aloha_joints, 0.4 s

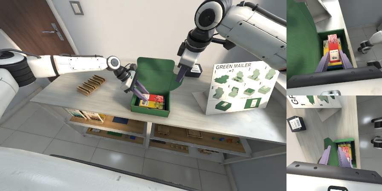R joints 91 23 -73 89 76 -100 -8, 547 -88 1025, 28 1 -96, -91 32 -26, 30. L joints 88 40 -105 85 125 -49 119, 520 72 874, 2 -63 -78, -100 -2 -1, 43. Torso joints 348. Base. Head 11 49. Camera 146 15 1314, 64 13 -75, 19 -98 0
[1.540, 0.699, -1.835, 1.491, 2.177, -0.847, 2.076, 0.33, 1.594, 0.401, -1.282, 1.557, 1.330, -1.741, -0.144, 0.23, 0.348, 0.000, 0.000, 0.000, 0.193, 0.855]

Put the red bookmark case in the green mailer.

[1.458, 0.648, -1.810, 1.378, 2.191, -0.858, 1.992, 0.26, 1.594, 0.401, -1.282, 1.558, 1.330, -1.741, -0.143, 0.23, 0.348, 0.000, 0.000, 0.000, 0.193, 0.854]
